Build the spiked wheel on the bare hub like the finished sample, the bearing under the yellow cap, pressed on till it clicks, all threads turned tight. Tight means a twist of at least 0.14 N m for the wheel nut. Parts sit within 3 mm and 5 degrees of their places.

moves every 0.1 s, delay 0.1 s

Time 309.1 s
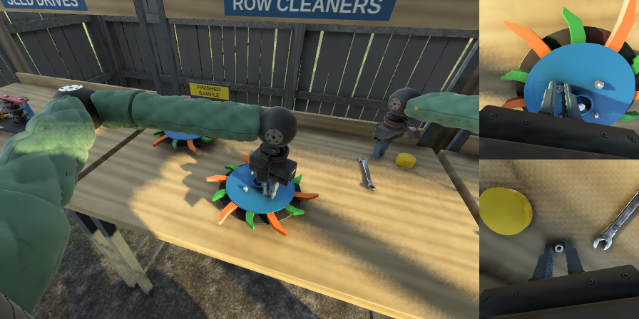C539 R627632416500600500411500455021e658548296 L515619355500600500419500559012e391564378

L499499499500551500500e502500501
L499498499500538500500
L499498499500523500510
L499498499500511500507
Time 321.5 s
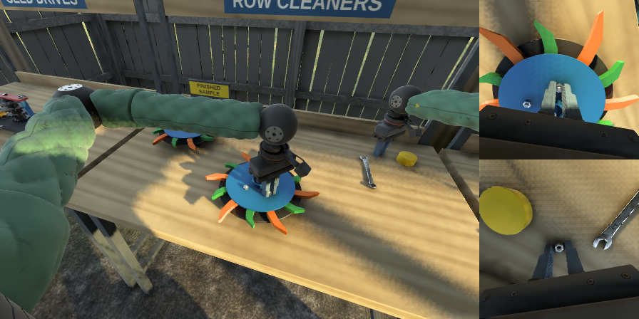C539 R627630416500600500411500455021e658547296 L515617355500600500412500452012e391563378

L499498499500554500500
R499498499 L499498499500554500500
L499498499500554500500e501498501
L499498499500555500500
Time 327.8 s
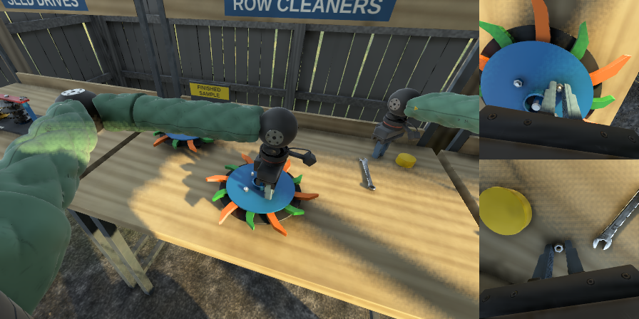C539 R627632416500600500411500455021e658547296 L515619355500600500451500413012e391566378

L500499499500551500500
L500499499500550500500
L500499499500551499500
L500499499500551499500e499499500
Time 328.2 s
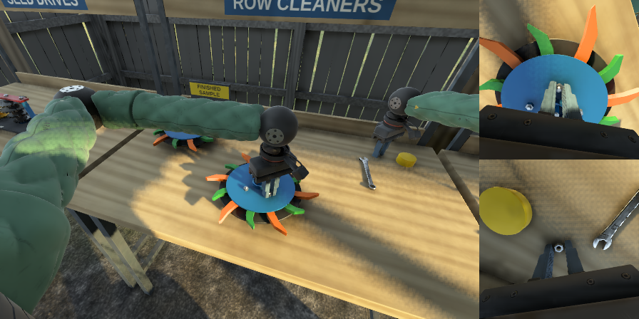C539 R627632416500600500411500455021e658547296 L515618355500600500404500470012e392564378

L500499499500550500500
L500499499500551500500
L500499499500542500500
L500499499500529499500
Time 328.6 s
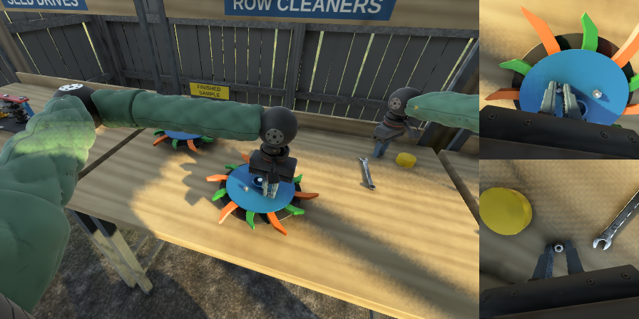C539 R627632416500600500411500455021e658547296 L515619355500600500407500537012e391563378

L500499499500516499500
hold
hold
hold
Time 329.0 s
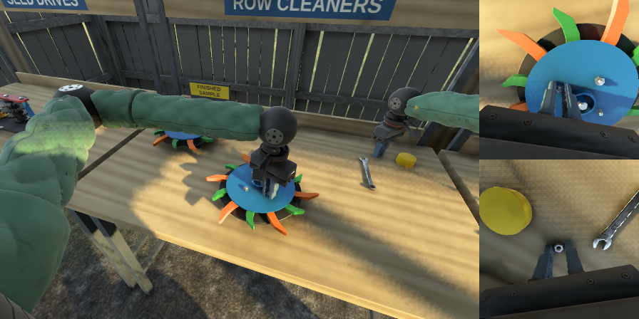C539 R627632416500600500411500455021e658547296 L515619355500600500427500568012e391563378

R500498499500500500479 L500499499500501500510
L500499499500501500509
hold
hold
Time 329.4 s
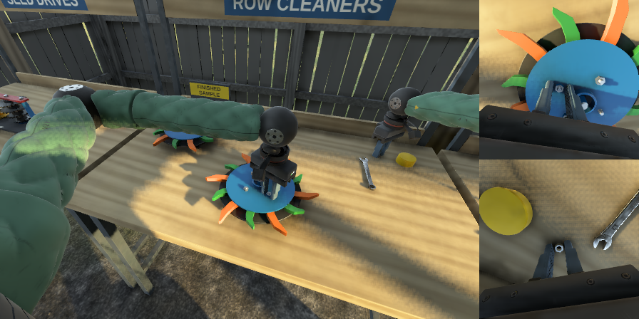C539 R627632416500600500411500455020e658547296 L515619355500600500427500569022e391563378

hold
hold
R499494499501499500500 L499494500500499500500e502498500
R498485499501498500500e496501506 L498486501500497500500e500491501
R494477497500494500500 L496481510500493500533e497492499
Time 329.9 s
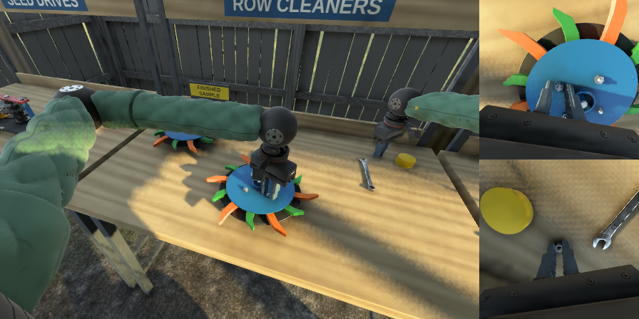C539 R627632416500600500411500454012e658548296 L515619355500600500427500568021e391565378

R488474494499487500500e495502507 L492479525500487500500e490494497
R481471494500483500500e495494506 L488475543502483500500
R500504501500503500500 L495499502500500501500
R506515505
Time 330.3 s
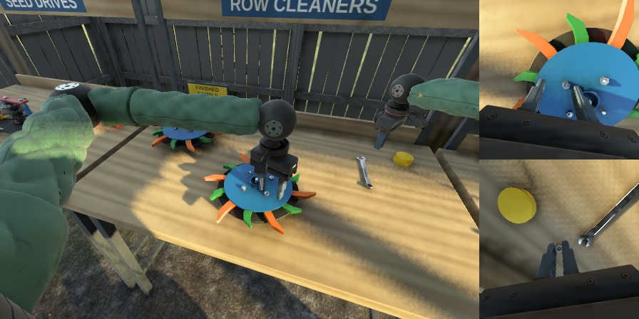C539 R621621416499600501420500440012e657543296 L515615355503600494423506564049e388562379

L490501507504499503476
L490501507
hold
hold
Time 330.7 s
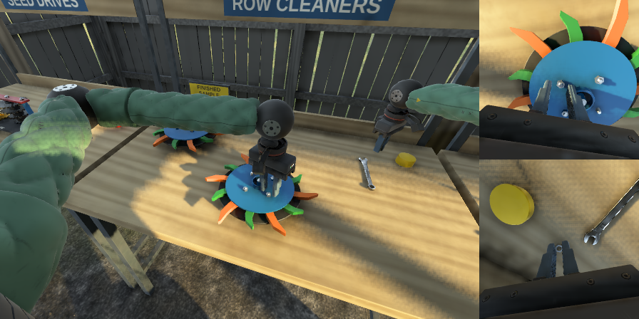C539 R624625416500600500415500448012e658545296 L515616355503600495424506564023e389563378

L498495499504499504514
L498491499506499505500
L498485499505499504500
L499485498
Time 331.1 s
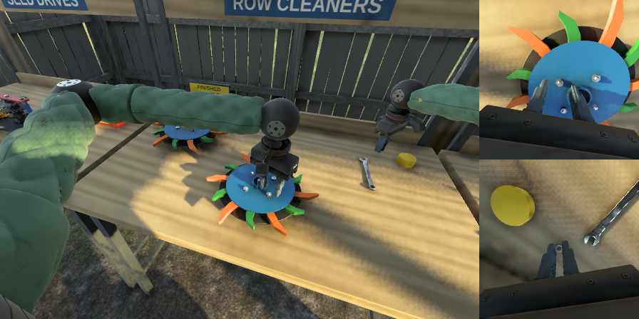C539 R625625416499600500415499448012e659545295 L515614355499600501423499564037e392560379

L500489499
hold
hold
hold
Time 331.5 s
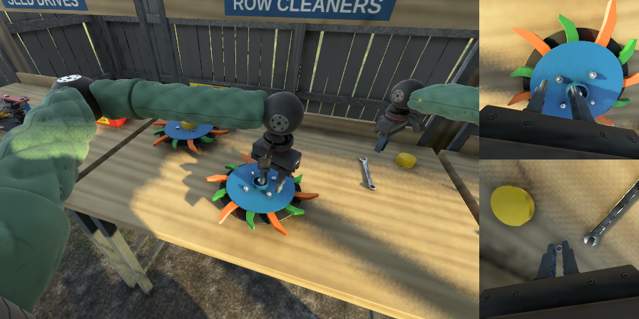C539 R625625416499600500415500448012e659545295 L515610355498600501423498563037e393558379

hold
hold
L499499498
L500499498
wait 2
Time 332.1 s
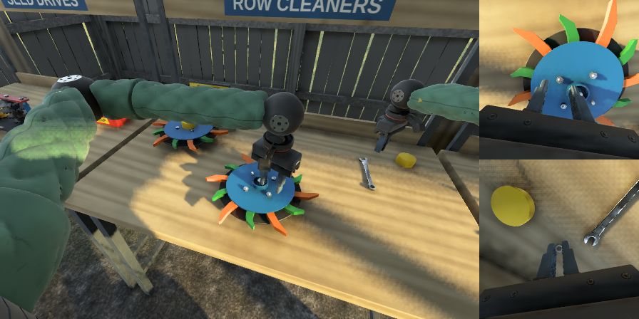C539 R625625416499600500415500448012e659545295 L515610355498600501423498563037e393558379

hold
R497492498500497499500 L498492505500497499516
R494485497500492499500 L496487513499493498500
R486478495500487500500 L491487527499488498500
R478476492500484500500e495500507 L487491540500484499500e484498494
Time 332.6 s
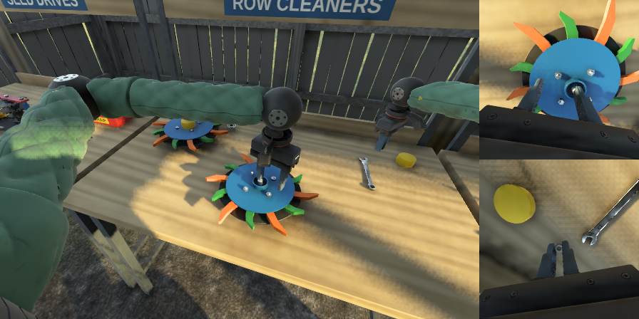C539 R624623415500600500418500443012e659543294 L515608358499600501420499559053e391557378

R472479491500482500500e493495508 L486495546500482500500e485498495
R469484489499481500500 L486498548500482500500e488502495
R467486489499481500500 L485499550500481500500e491504496
R466490488500481500500 L485498550501481500500e494503497
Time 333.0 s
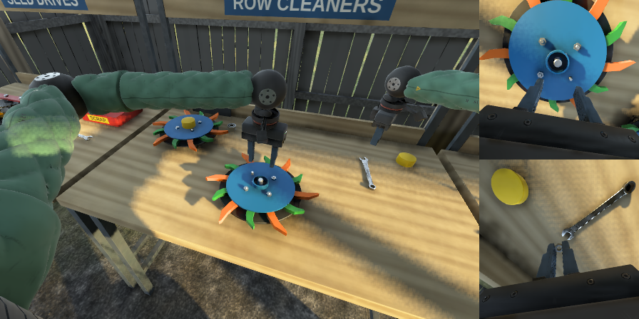C539 R613614412500600500436500424012e659539294 L510605377500600500407500537053e384556375

R466492488500481500500 L486499549501481500500e496502498
R466494487500481500500 L487499549501481500500e500504500
R465494488500481501500 L487498549501481500500e502503501
R466495489500481501500 L486497548501482500500e505500502
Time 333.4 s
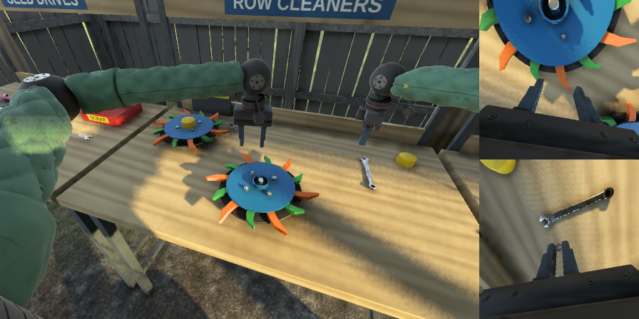C539 R598611407501600500461500408012e657537296 L504605400500600500400500509053e380556374

R465498488500480500500 L486499549501481500500
R465499487500481500500 L486498549501481500500
R466498488500482500500 L487497549501482500500
R466499487500481500500 L487498550501481500500e515502507
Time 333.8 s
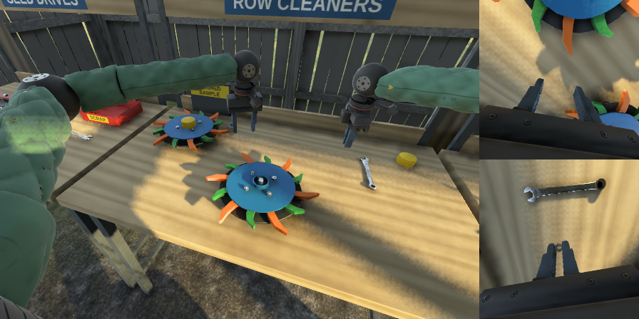C539 R583610402501600500489500401012e655536298 L498605421500600500402500480053e380556373

R465498487500480500500 L487499549501481500500e518501508
R466498488499481501500 L487501548501481500500e519501508
R467500488499481501500 L487506547500481500500
R466499488500481500500e485503516 L488508547501481500500
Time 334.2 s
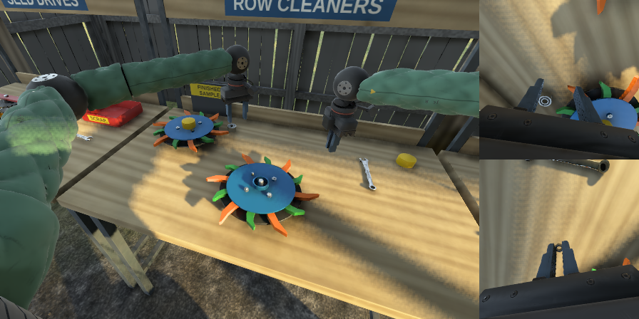C539 R568610397501600500518500402012e651536303 L492606443500600500412500453053e384555375

R466498488500481500500e485501516 L490514543501482500500
R465498486500481500500e484504517 L490520539501483500500
R466499487500481500500e483504517 L494521525501487501500
R466499487500481501500 L497518513501491501500
